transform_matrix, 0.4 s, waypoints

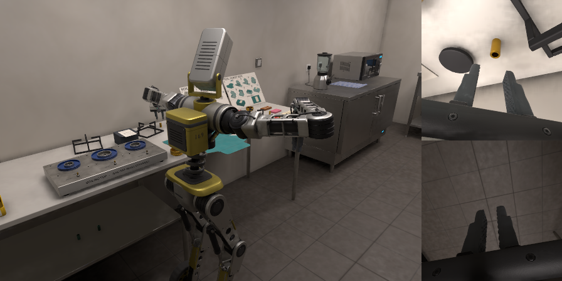R 330 -300 160, 1 1 -100, 0 100 1, 16. L 282 815 75, 26 31 -91, -77 64 0, 34. Base. Camera -760 -970 702, 60 71 -37, 75 -66 -3
right matrix: -1.000 -0.004 0.008 0.330 -0.003 1.000 0.008 -0.300 -0.008 0.008 -1.000 0.160; gripper: 0.016
left matrix: -0.585 -0.767 0.264 0.282 -0.700 0.642 0.313 0.815 -0.409 -0.002 -0.912 0.075; gripper: 0.034
base: 0.000 0.000 0.000

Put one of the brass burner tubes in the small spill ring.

left matrix: -0.584 -0.768 0.263 0.281 -0.700 0.641 0.315 0.815 -0.411 0.000 -0.912 0.035
